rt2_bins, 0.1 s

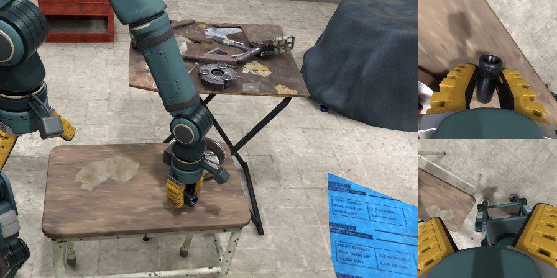R 520 71 830, 0 0 -100, 0 -100 0, 87. L 549 415 533, 0 0 -100, -1 -100 0, 26. Camera 1038 -230 1321, -45 65 -61, 77 63 11

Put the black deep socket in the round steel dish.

0 128 128 128 128 128 128 1 124 137 135 128 128 115 192
